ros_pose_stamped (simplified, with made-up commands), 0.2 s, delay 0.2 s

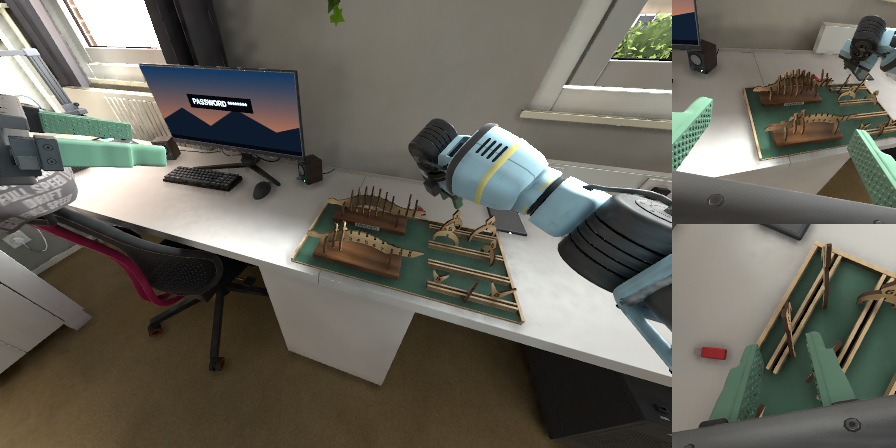R 710 -354 840, 18 -56 -81, -95 -30 0, 36. L 519 210 1083, 66 -66 -37, -71 -71 0, 110. Base. Camera 239 -7 1181, 76 -6 -65, -8 -100 0
right_pose: {position: {x: 0.7103, y: -0.3539, z: 0.8403}, orientation: {x: 0.766, y: -0.563, z: 0.250, w: 0.184}}
right_gripper: {position: 0.0361}
left_pose: {position: {x: 0.5186, y: 0.2098, z: 1.0830}, orientation: {x: 0.764, y: -0.319, z: 0.518, w: 0.214}}
left_gripper: {position: 0.1100}
base: {forward: 0.0000, left: 0.0000, turn_left: 0.000}

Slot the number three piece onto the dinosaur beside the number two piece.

right_pose: {position: {x: 0.7170, y: -0.3897, z: 0.8226}, orientation: {x: 0.734, y: -0.604, z: 0.238, w: 0.199}}
left_pose: {position: {x: 0.5186, y: 0.2100, z: 1.0827}, orientation: {x: 0.764, y: -0.319, z: 0.518, w: 0.215}}
